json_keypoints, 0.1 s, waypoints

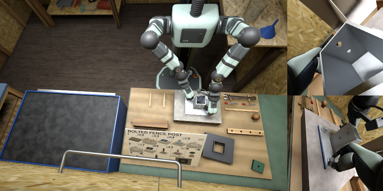R 455 4 92, 0 0 -100, 78 63 0, 4, tips 13 28 104, 13 53 105, 6 37 58, -9 35 52. L 551 124 92, -1 0 -100, -99 -10 1, 5, tips 11 -27 104, 13 -52 104, 6 -37 58, -8 -34 52. Base. Camera 889 -161 1136, -38 -12 -92, -10 99 -9
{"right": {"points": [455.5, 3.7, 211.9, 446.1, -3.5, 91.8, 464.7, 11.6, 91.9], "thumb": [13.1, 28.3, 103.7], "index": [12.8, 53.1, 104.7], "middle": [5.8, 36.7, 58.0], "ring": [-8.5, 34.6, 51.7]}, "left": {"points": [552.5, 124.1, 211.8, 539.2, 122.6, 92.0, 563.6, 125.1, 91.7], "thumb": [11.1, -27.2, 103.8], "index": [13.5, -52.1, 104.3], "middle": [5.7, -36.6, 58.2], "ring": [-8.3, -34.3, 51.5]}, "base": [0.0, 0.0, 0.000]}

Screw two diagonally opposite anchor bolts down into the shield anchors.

{"right": {"points": [455.6, 5.6, 209.6, 447.5, -1.1, 89.6, 463.1, 11.4, 89.5], "thumb": [12.2, 37.8, 100.7], "index": [13.9, 43.8, 102.4], "middle": [5.7, 36.9, 57.8], "ring": [-8.5, 34.7, 50.5]}, "left": {"points": [554.2, 122.8, 211.8, 543.6, 121.9, 91.8, 563.5, 124.1, 91.7], "thumb": [15.2, -41.1, 99.1], "index": [15.2, -40.2, 100.3], "middle": [5.6, -36.8, 58.0], "ring": [-8.6, -34.3, 51.1]}, "base": [0.0, -0.1, 0.000]}
